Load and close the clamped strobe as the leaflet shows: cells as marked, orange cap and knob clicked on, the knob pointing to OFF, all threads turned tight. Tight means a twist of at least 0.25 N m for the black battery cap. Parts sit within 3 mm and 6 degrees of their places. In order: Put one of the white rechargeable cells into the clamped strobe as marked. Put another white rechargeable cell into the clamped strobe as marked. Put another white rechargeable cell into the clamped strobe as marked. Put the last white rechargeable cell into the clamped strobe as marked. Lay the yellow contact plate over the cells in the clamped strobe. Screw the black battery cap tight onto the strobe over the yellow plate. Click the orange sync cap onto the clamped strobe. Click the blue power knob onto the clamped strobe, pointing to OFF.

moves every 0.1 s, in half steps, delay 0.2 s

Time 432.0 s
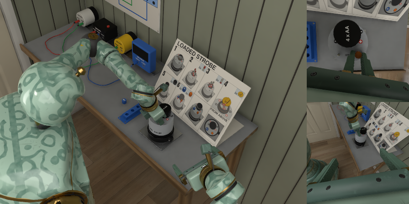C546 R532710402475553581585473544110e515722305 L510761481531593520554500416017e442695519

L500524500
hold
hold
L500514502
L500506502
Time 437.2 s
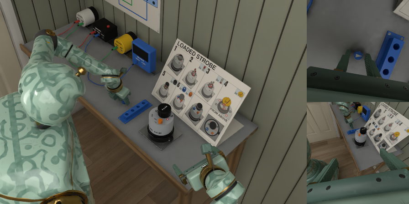C546 R532710402475553581585473544110e515722305 L467790536520595525578500437038e397696525

L498498500500500500472
hold
hold
hold
L500496498
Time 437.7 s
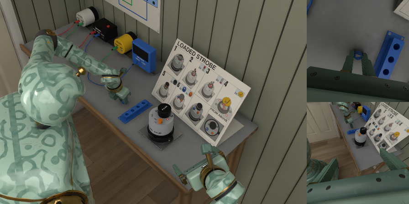C546 R532710402475553581585473544110e515722305 L467790536520595525578500437021e397696525

L504478494
L509456486500502500500
L521440469500506500500
L534434454500508500500
L543432442500510500500e522488505
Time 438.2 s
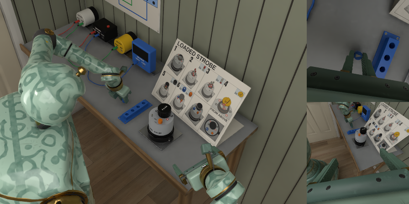C546 R532710402475553581585473544110e515722305 L468784534520595525577500437021e395694525

L549432432500510500500
L551434428502510500500
L552438426500510502500
L556442425500510502500
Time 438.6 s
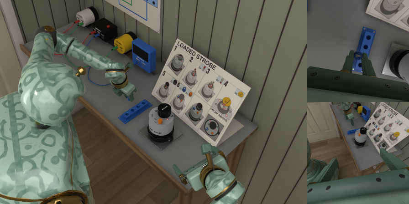C546 R532710402475553581585473544110e515722305 L478770521522595524573500431021e402692526

L558444423500510500500
L558450423500510500500e582486498
L556458423500508500500
L551474430500508500500
